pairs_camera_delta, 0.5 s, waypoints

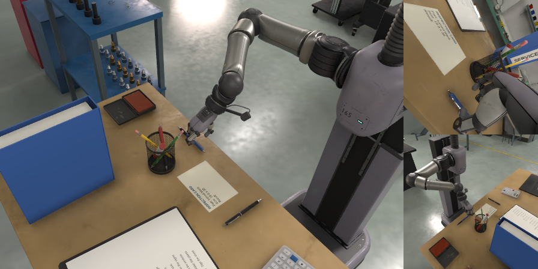R -9 18 1120, -13 61 78, -77 43 -46, 26, tips 14 13 91, 13 66 91, 6 36 62, -8 34 55. Camera 844, 3 -70 -71

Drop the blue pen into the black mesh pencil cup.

position x=-1 y=+12 z=+11 rotation rx=-0.1 ry=+0.4 rz=+0.3 grip=-7 thumb thumb_x=+0 thumb_y=+5 thumb_z=+0 index index_x=+1 index_y=-5 index_z=+0 middle middle_x=+0 middle_y=+0 middle_z=+0 ring ring_x=+0 ring_y=+0 ring_z=+0
